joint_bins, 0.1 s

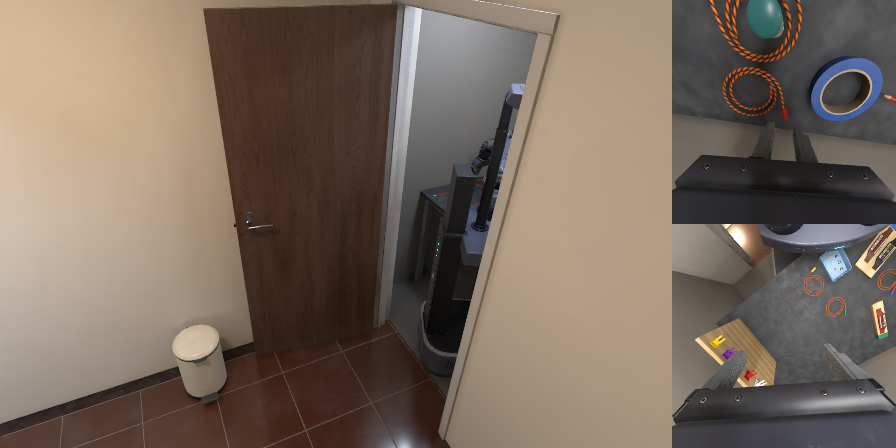R joints -58 17 -46 72 -8 101 12, 411 -170 1312, 0 0 -100, 0 100 0, 110. L joints 62 50 -42 62 26 46 30, 98 801 889, -16 20 -97, -81 -58 1, 26. Torso joints 592. Base. Camera -590 -1883 2210, -8 83 -56, 99 10 1

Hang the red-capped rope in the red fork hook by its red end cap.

128 128 128 128 128 128 128 255 131 132 129 124 129 128 128 61 128 128 128 128
